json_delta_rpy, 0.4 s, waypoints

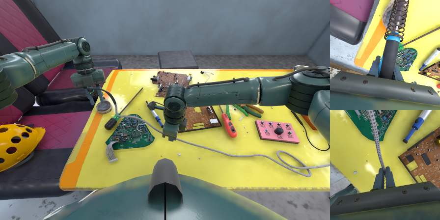R 419 -26 661, 1 2 -100, 96 -27 0, 6. L 554 285 726, -33 -10 -94, 34 -94 -2, 27. Base. Head 0 48. Camera 108 0 1162, 67 0 -74, 0 -100 0

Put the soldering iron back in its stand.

{"right": {"position": {"x": 2.3, "y": 0.1, "z": -35.0}, "rotation": {"roll": -0.1, "pitch": 0.0, "yaw": -0.2}, "grip": 0.00}, "left": {"position": {"x": 0.5, "y": 0.5, "z": 1.3}, "rotation": {"roll": 0.0, "pitch": -0.2, "yaw": 0.0}, "grip": 0.21}}
